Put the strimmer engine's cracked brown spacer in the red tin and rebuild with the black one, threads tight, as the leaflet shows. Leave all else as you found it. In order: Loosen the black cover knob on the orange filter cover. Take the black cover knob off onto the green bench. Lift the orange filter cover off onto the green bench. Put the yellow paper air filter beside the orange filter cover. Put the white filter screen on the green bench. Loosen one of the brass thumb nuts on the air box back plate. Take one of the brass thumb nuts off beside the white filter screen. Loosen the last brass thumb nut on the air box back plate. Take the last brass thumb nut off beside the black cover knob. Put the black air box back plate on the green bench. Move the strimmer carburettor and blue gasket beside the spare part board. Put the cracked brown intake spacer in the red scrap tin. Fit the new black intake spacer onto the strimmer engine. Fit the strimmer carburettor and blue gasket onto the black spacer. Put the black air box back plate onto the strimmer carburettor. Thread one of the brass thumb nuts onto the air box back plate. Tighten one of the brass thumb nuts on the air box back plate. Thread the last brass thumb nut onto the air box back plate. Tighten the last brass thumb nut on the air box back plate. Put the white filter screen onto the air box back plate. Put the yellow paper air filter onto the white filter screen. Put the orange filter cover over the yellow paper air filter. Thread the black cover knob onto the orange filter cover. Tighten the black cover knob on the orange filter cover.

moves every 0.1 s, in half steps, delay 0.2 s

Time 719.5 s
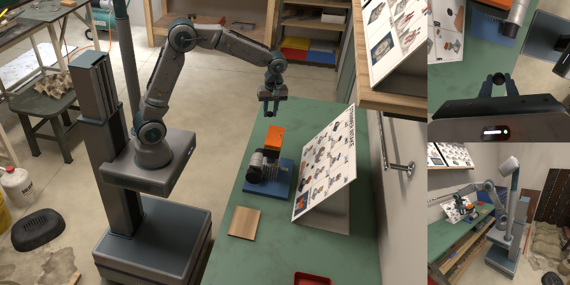C540 R553701539500600500401500485026e470617533

R502450402500396500500
R502478396500402500500
R502494414500424498500
R501500446500454498500
R501502472498474500500
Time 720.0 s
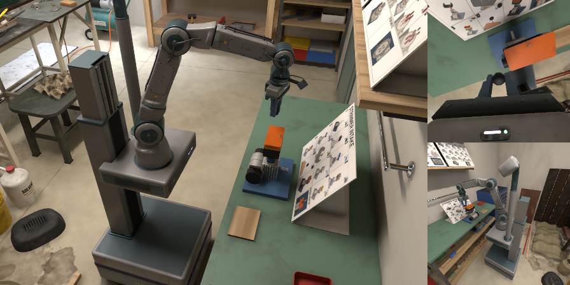C540 R553687515500600501452500412026e466615524

R500502482498482500500
R500504480500484500500e502502482
R500504480500484500500e501502462
R500504478500484500500e501502444
R500502480500482500500e497504436
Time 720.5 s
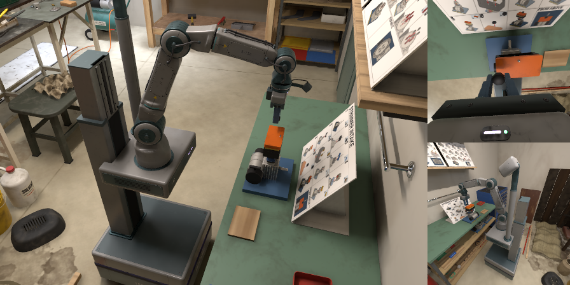C540 R553687508500600500474500404026e467615520

R500502480500482500500e499508436
R500502480500482500500e499512432
R500502476500478500500e499518418
R501502470500474500500e502526404
R503502468502474500500e504536398
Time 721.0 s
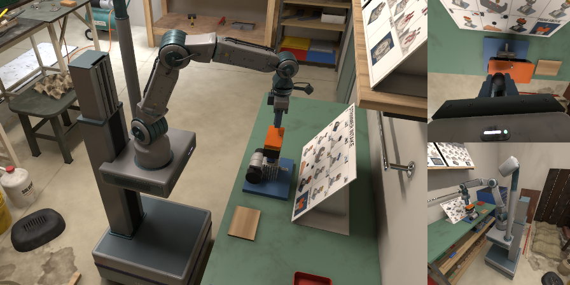C540 R553688502500600500490500401026e466617504

R503500470502476500500e506542404
R500500474500478500500e505542418
R500500482500484500500e505534440
R500500492500492500500e503518470
Re500506492
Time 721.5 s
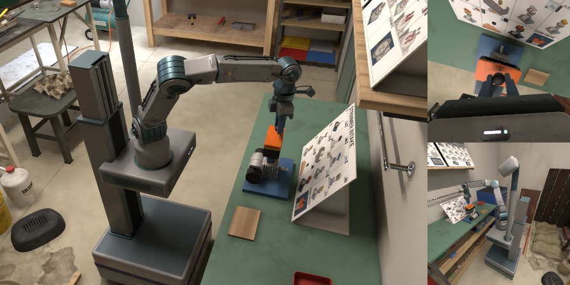C540 R554689494500600500512500401026e467626479

hold
hold
hold
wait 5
R502504500e504506492
R506508500e508512486
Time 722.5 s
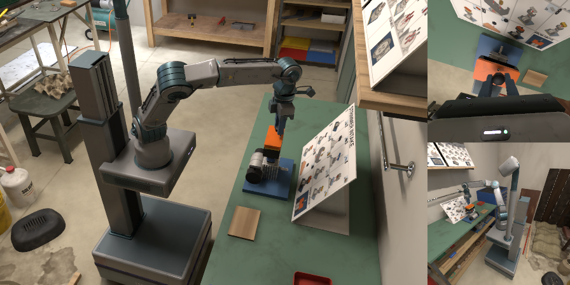C540 R554689494500600500514500401026e468628476

R508510500e510516484
R506508502e510514486
R506508502e508510492
R506510502e508508494
R504508502e506510492
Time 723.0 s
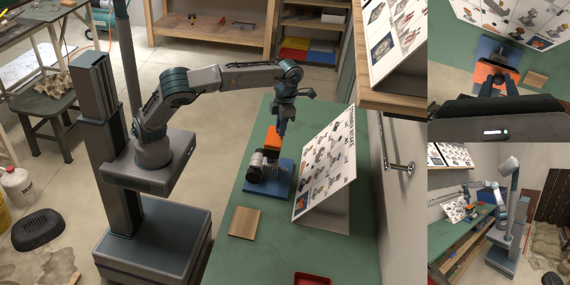C540 R555691494500600500514500401026e470631472

R502508500e504510488
R500508498e502512484
R500510500e502512484
R500512500e502510490
R500510500
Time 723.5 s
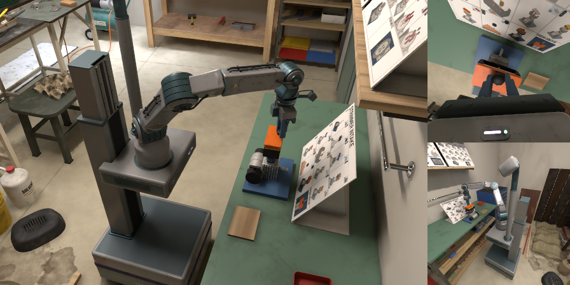C540 R556693494500600500513500401026e471634469

hold
hold
R500506500500534500500
R500506500500570500500
R500506500500596500500
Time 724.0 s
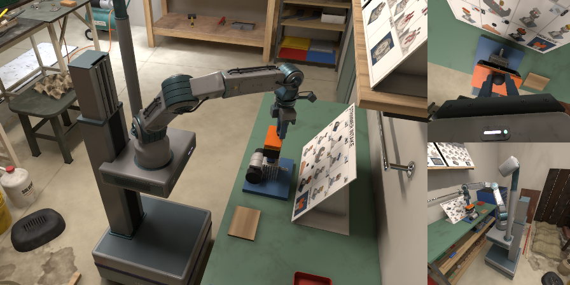C540 R556694494500600500511500401026e472635469

R500506500500612500500
R500506500500620500500
R500506500500622500500e495476540
R500506498500622502500
R500506498500620502500
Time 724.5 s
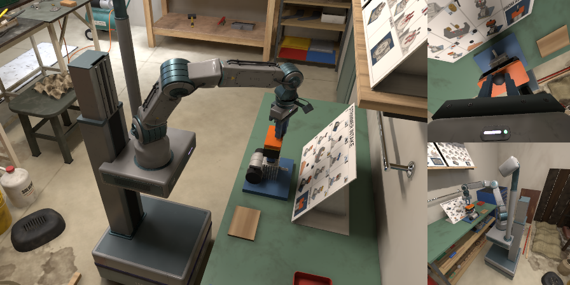C540 R556694494501600500426501433026e469627478

R500506498500620500500
R500506498500622500500
R500506498500622502500
R500506498500622502500
R500506498500620500500e502492522
